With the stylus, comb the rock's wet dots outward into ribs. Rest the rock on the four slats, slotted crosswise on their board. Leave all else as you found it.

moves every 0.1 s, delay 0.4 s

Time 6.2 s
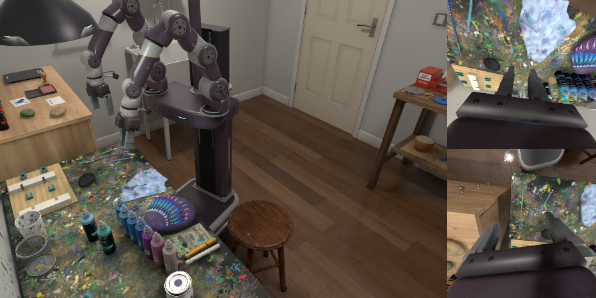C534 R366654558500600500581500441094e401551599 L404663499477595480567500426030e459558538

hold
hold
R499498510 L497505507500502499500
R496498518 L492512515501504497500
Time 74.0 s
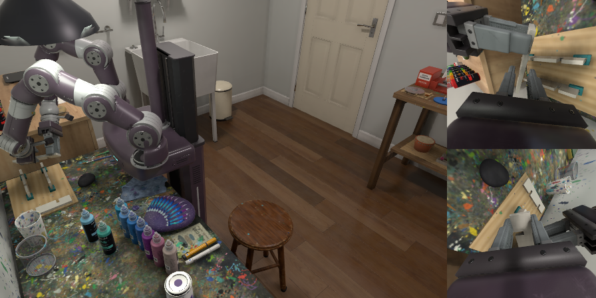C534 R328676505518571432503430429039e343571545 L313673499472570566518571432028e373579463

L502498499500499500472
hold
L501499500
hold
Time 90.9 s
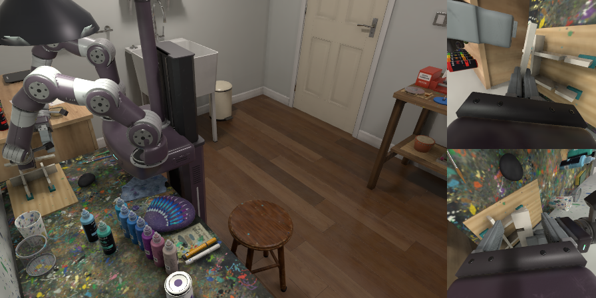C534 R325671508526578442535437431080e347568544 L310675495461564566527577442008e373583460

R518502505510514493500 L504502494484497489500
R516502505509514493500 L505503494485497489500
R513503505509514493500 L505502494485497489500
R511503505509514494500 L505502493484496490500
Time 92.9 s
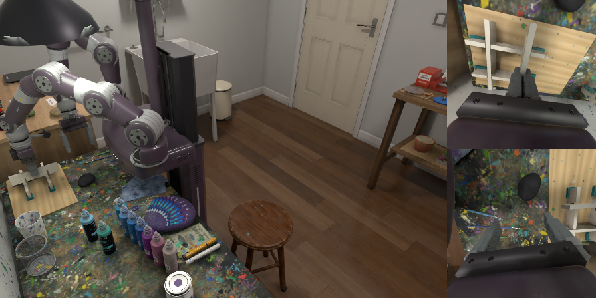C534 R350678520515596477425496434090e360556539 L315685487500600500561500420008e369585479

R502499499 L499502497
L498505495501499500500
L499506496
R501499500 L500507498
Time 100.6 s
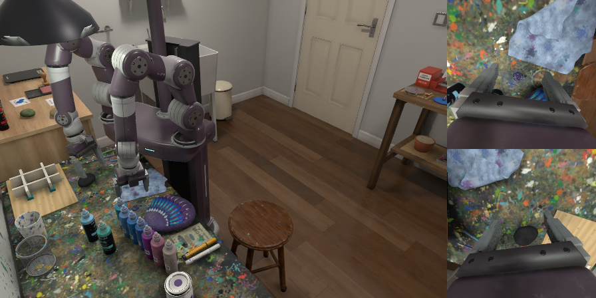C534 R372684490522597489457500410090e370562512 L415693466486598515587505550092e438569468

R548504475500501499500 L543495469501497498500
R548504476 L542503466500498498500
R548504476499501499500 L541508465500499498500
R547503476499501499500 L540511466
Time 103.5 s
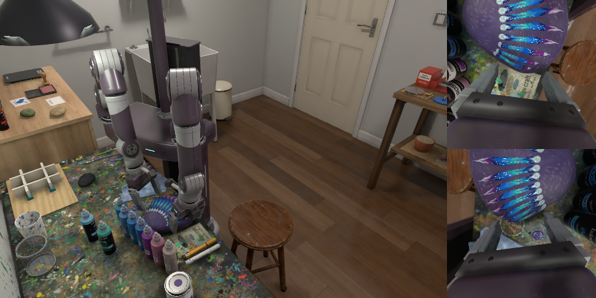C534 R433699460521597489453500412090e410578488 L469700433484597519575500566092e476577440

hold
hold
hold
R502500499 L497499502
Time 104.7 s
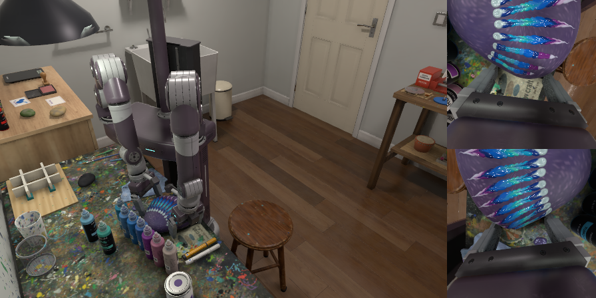C534 R434705460520597490454500411091e412583486 L468705434485597517577500564094e475581438

R504493496 L495494506
R504488496 L496489506
R505480496 L496481507
R505474497 L497476507
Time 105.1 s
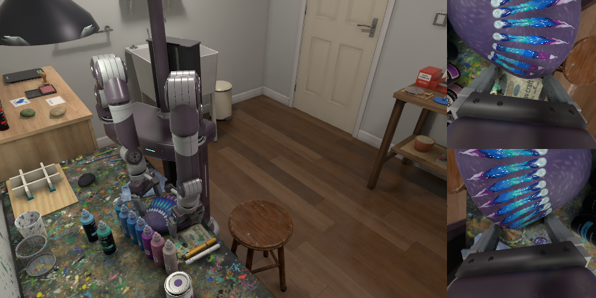C534 R434705460520598490453500412091e412583486 L468705434486598517577500563094e474581438

R505471496 L496474506
R505472495 L496474505
R505476495 L496478505
R505481496 L496484506
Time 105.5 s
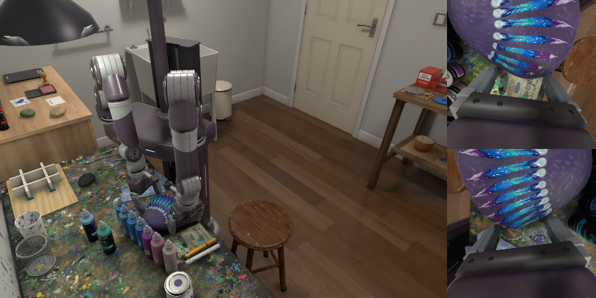C534 R433702460519598490453501412091e412580487 L468702433486597518578500563094e474578440

R505487496 L496490506
hold
R504493495
hold
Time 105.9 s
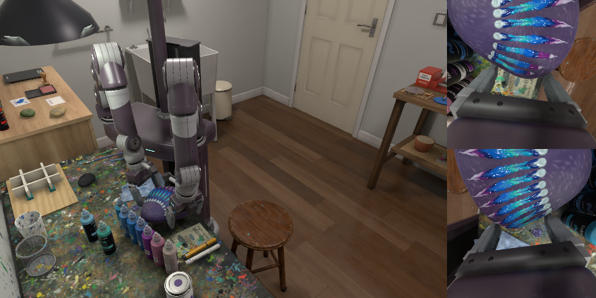C534 R434693460519598490453500412091e411572489 L468692434486597518578500563094e473570445

hold
R504487495 L495489506
R504479494 L494482505
R503470493 L493473505501499501500
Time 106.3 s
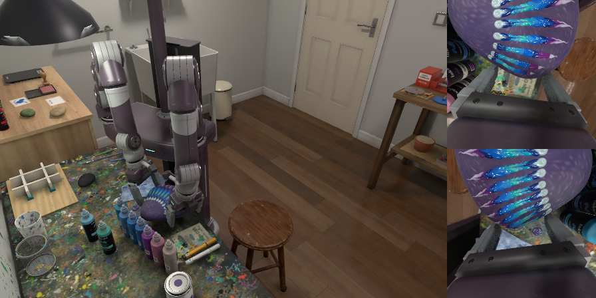C534 R434692460520598490453501412091e411571490 L468691434486597518578500563094e473569446

R501464493 L493467505
R500459492498499498500 L492463504
R499458492498499498500 L490462504502499502500
R495459494498498498500 L487462507502498502500
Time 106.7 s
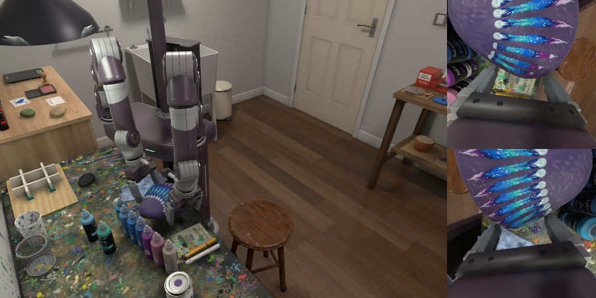C534 R433688460520598490453501412091e410569491 L467687433486597518578500563094e473567448

R490461497 L482464510502497502500
R483466501498497498500 L476470515501497502500
R478472504498497498500 L471475518501496502500
R474478508498496497500 L467482522502496502500
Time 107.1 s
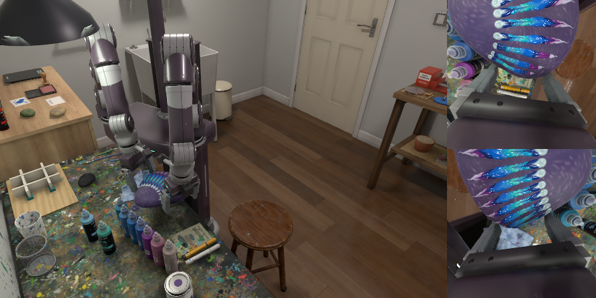C534 R431675459520598491454501411091e404560499 L466674433486598517577499564094e471558459

R473483509497496497500 L466486523502496502500
R472487510497496498500 L465489524502496502500
R471488510498496498500 L465490524502496502500
R471489510498496498500 L464491525501496503500
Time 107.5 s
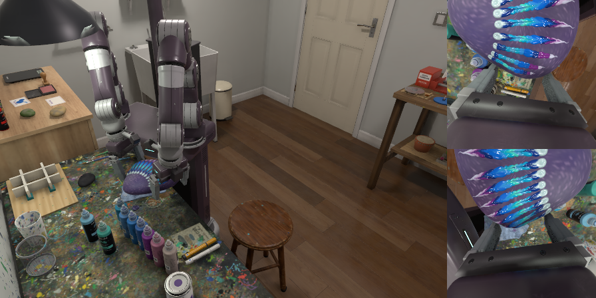C534 R421662462520598492458501409091e397553508 L456661437486598516574499567094e467552470

R471489510498496498500 L464491525501496503500
R472490511498496498500 L464491524502496503500
R472490510498496498500 L464491524502496503500
R472491510498496499500 L464491524502496503500
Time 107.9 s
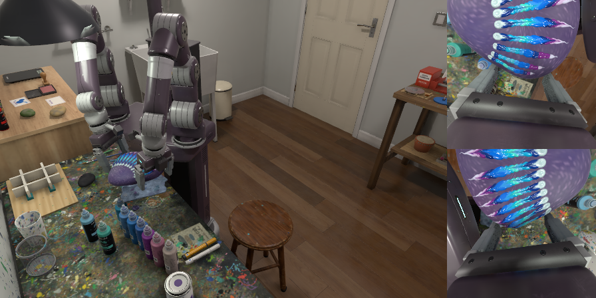C534 R406659468521597493463501407091e389549515 L443658445485598516570499571094e463549478

R472492511498496499500e491499515 L463492524501496502500
R472493512498497498500e492500513 L463493524501496502500e493498506
R472495512498497498500e492500510 L463494524502497503500e491498502
R472497512498497498500 L463496523502497503500
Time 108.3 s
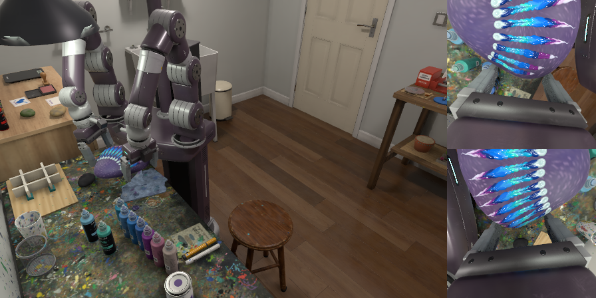C534 R394657473522597494468501405091e383547521 L431657452484598515567500575094e461548484

R473498512498498499500 L463498523502497503500
R473498513499498499500 L463498523501498503500
R474499514499498499500 L463498523502498503500
R474501514498498498500 L463498523502498503500
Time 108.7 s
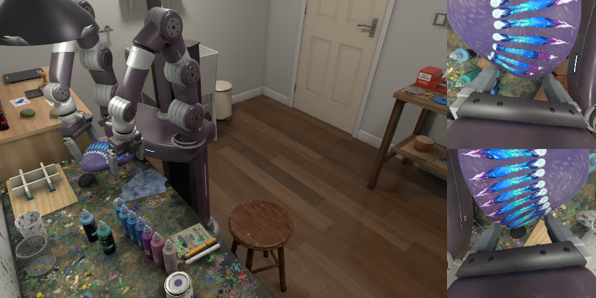C534 R377656480522597495474501403091e379547525 L416656462484598514562499579094e458548487

R474501514 L463498522501498504500
R474501514499499498500 L462498522501498504500
R474501514499499499500 L463498522
R474502514499499499500 L463498522501498504500
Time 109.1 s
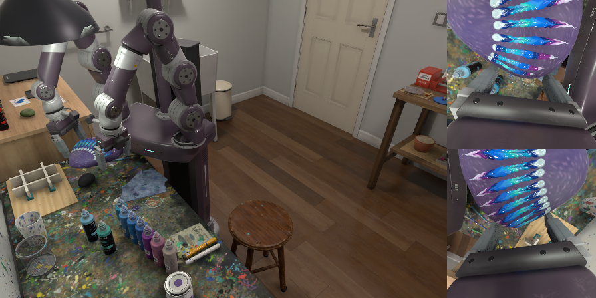C534 R363657486522597496478501402092e375547526 L403658470483598513558499582094e452549487

R475502515500499498500 L463498522501498504500
R474501515500499498500 L462497522501498504500
R474501515500499498500 L461497522501499504500
R475502515500499498500 L462497521501499504500
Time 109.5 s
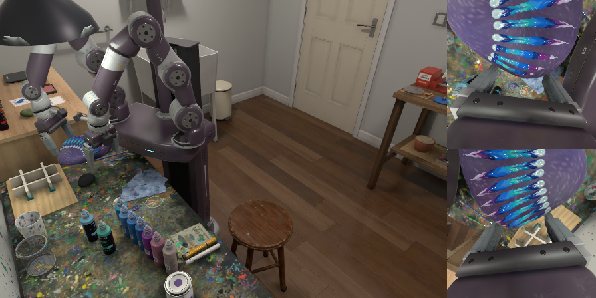C534 R351659492522597496482500402092e369549526 L391660478483598512555499583094e443551487

R475503515 L462497520501499504500
R475504513 L461499517
R475505512 L461501514500501505500
R476508509500504498500 L461503509500503505500
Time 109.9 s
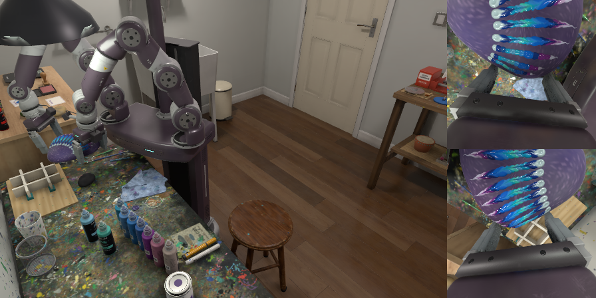C534 R335661499522597497486500401092e360551525 L376662487483598512551498586094e433554489

R476510507500506498500 L460504504500505505500
R477512504501507498500 L461507499501507505500
R479514501501508498500 L462508496501508505500
R481515499500510498500 L462509492500509505500
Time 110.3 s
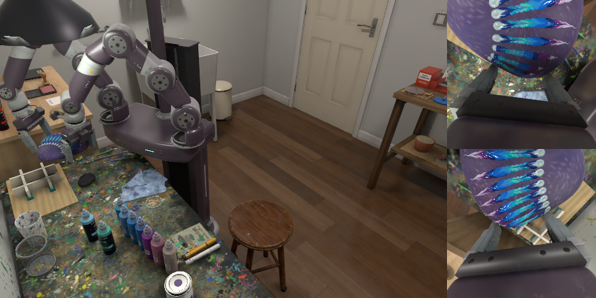C534 R321664505522597497487499401092e351555526 L362666493483598512551498586094e423560492

R482515498500511498500 L462509490500510505500
R483516497500511498500 L463510490500510505500
R483516497500511498500 L463510490500509505500
R483515496500511498500 L463510491500509505500
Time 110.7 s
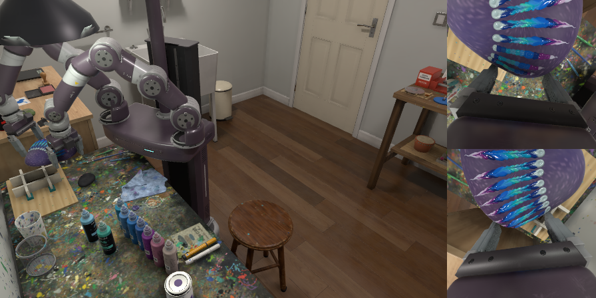C534 R310670507522597495479500402092e340561525 L350671491485598514558497582093e411570490

R485513496500510498500 L465508492500509505500
R489510496500509498500 L471505494500507505500
R494506497500507498500 L477500497501505505500
R500501497 L486495501501503505500
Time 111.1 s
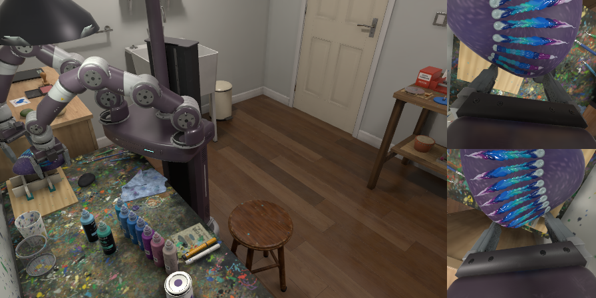C534 R298679506521597492465500406092e330569525 L335680485487598517569497572093e401583486

L492492503
hold
hold
R507497498
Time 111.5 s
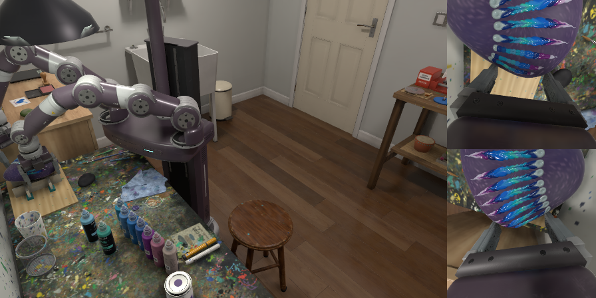C534 R291684506520597490456500410092e324576524 L326686481489598518576497565094e394597483

R506499498 L494493504
R506504497 L494498504
R506508497 L494501504
R506509497 L494503504
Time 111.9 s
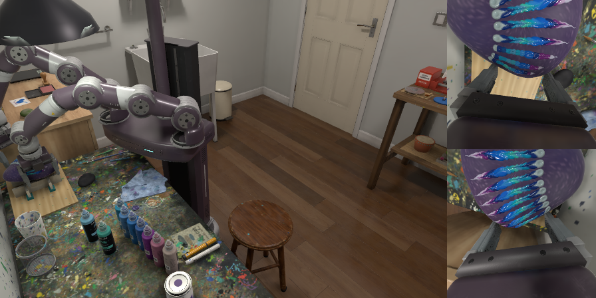C534 R291684506520598490456500410092e324576524 L326686481488598518576497565093e394599483

R506508497 L494502504
R507507497 L494500504
R507505497 L494499504
R507506497 L494502504
